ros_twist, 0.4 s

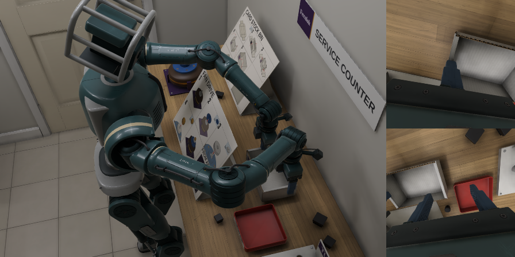R 505 -285 1017, 0 0 -100, 0 -100 0, 80. L 507 -68 937, 0 9 -100, 0 -100 -9, 0. Base. Camera 104 -1014 2153, 10 67 -74, 98 -20 -5

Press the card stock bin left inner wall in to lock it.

right_twist: {linear: {x: 0.000, y: 0.000, z: 0.000}, angular: {x: 0.00, y: 0.00, z: 0.00}}
right_gripper: {position: 0.080}
left_twist: {linear: {x: 0.000, y: 0.042, z: 0.130}, angular: {x: -0.14, y: -0.01, z: 0.00}}
left_gripper: {position: 0.051}
cmd_vel: {linear: {x: 0.000, y: 0.000}, angular: {z: 0.000}}
